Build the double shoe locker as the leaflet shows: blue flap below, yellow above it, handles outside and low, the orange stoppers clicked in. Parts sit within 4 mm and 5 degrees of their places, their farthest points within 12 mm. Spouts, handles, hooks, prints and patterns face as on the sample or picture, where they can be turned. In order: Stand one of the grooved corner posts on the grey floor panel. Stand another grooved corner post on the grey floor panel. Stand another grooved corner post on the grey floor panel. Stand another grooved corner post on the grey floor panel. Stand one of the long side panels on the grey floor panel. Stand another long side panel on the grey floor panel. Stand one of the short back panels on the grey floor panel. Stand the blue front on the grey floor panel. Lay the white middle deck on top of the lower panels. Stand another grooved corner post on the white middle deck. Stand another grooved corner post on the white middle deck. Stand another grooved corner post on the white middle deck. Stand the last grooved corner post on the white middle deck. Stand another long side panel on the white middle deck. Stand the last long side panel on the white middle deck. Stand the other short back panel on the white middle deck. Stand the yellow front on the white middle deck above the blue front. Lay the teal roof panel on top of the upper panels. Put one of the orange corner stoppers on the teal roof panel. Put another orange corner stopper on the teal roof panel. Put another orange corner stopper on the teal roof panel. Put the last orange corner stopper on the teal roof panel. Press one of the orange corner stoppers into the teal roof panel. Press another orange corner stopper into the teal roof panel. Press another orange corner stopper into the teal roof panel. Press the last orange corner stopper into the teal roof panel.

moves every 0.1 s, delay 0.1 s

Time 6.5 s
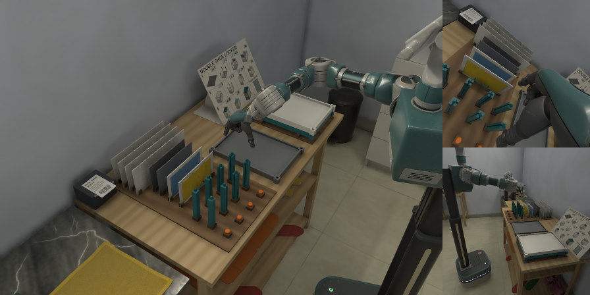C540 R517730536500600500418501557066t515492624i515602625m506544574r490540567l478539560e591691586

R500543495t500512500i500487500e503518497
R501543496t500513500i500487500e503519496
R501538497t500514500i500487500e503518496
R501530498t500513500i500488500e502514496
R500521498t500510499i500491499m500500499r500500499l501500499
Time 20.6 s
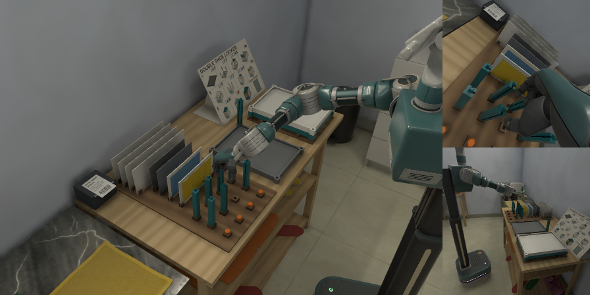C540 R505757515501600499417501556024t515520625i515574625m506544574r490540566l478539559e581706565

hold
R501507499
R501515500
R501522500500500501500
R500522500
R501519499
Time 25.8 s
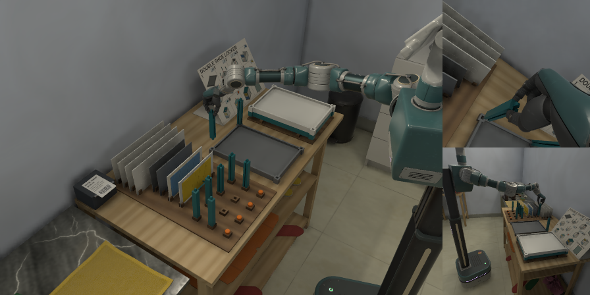C540 R491752605500600499417501556006t515532624i515562626m507544563r490542556l478542551e596698588

R501519498
R501508499
hold
hold
hold
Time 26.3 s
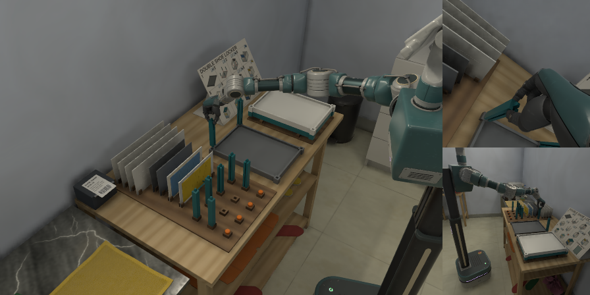C540 R491761606500600499417500556006t515532624i515562626m507544563r490542556l478542551e596702586

hold
hold
R501498498
hold
hold
hold
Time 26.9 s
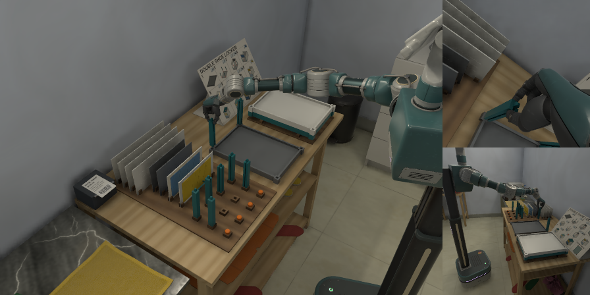C540 R491761606500600499417500556006t515532624i515562626m507544563r490542556l478542551e596702586

R502501498501499501500e500498501
R502504498502498502500
R503504499
R502504499
R501504499
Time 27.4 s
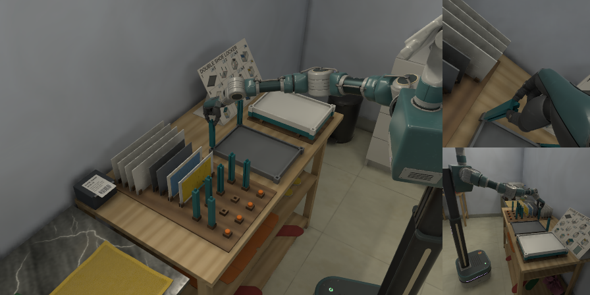C540 R491763606498600501416498555006t515532624i515562626m507544563r490542556l478542551e597702587

R501505498
R501505498
R501505498
R501503498
R502502498
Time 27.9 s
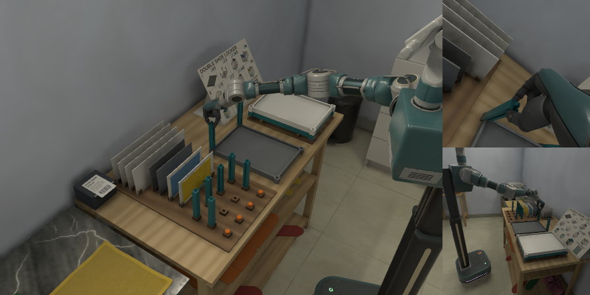C540 R491765606498600501416497555006t515532624i515562626m507544563r490542556l478542551e596703586

hold
R502502499
Rt501518494i503481493m500501501r499501500
R503505499t503530487i506470485m500500501r499501501l501500501
R503508499499500500500t505540479i509461477
R504511498
R504513498m500501500r500500499l500500499
R504516498m500501499
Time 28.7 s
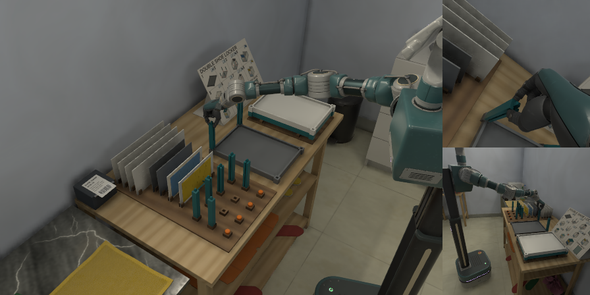C540 R491766606496600500416497555004t515534624i515561625m507544563r490543557l479542552e596703586

R503517499
hold
R504512498
hold
hold
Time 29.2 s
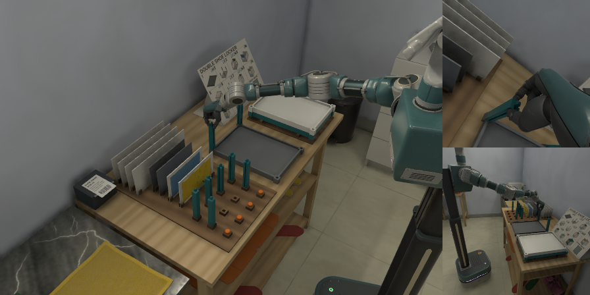C540 R491768605496600500416497555004t515535623i515562625m507545563r490543556l478542551e596704585

R504505499t504530486i506468485
R504500499t501511497i502488497
R503499499t500499500i500501500
hold
Rt500499500i500502500
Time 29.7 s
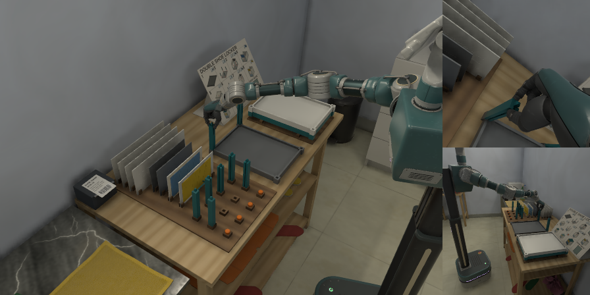C540 R492767606497600500416498555006t515533624i515563626m507545563r490543556l478542551e596704586

Rt500499500i500502500
Rt500493500i500505500m500500502r500499501l500499501
Rt500488500i500510499m500499505r500497503
Rt500490500m500499506r500498506l501498505
R501497498i500504500m499500506l501499503
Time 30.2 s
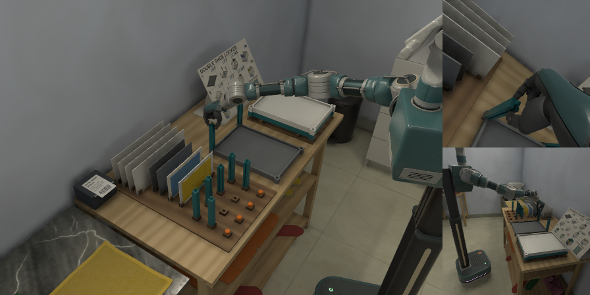C540 R492768606498600500416498555016t515527624i515570625m507545565r490541557l478541552e597704587

R501489498m499500506r500500503l501499506
R501479498m500499505r500500502
R503469494m500499504r500500502l500499504
R508465487r500500502l500500502
R517475473r500500502
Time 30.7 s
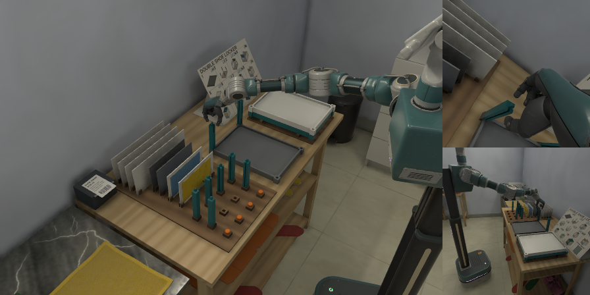C540 R492761605497600500416498555023t515521624i515574625m506543573r490540563l479539558e598702589

R525490460r500500502e518498515
R529502453500500499500r500500502
R528502452
R528504452500500498500
R529504452
